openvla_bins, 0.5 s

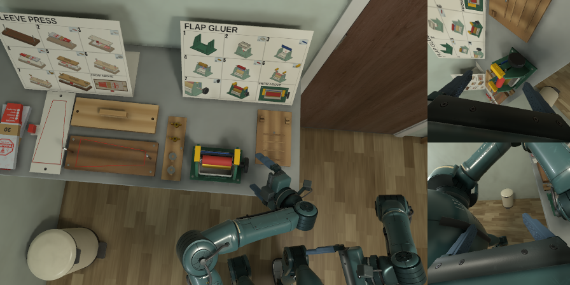R 266 340 801, -83 27 50, -17 -96 22, 100. L 135 94 970, -50 -48 72, -8 85 52, 110. Base. Camera 1122, 1 -23 -97

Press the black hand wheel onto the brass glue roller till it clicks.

128 128 128 128 128 128 231 136 158 115 128 129 130 255 128 128 128
